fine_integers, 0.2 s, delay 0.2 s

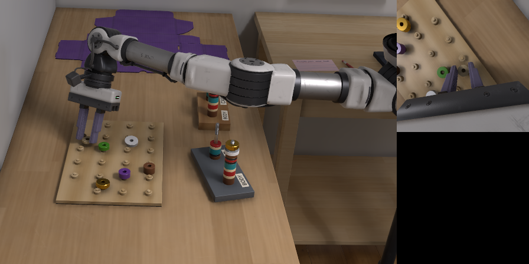R 940 72 34, 11 40 -91, 96 -27 0, 25. Base. Camera 570 1344 866, 7 -85 -52, -99 -12 6
93959,7234,3364,-22575,-17184,-4960,2516,0,0,0

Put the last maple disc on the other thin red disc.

93928,7262,6132,-22570,-17193,-4952,1887,3,1,0
